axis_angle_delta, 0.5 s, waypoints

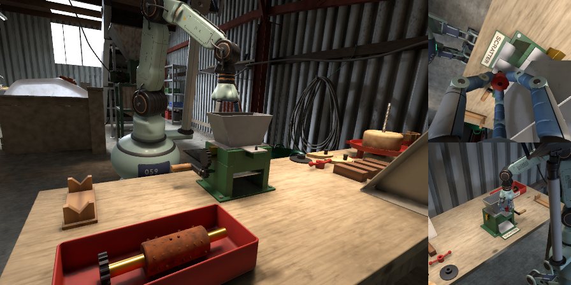R 320 177 196, 1 0 -100, 100 0 1, 25, tips 0 -20 146, 18 11 146, -19 10 146. Base. Camera 996 -246 314, -85 48 -22, 49 87 5

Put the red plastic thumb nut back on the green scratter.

position: 0.1 0.1 -1.0; gripper: 1.1; thumb: 0.0 1.4 -0.7; index: -1.7 -1.0 -1.0; middle: 1.8 -1.0 -0.9
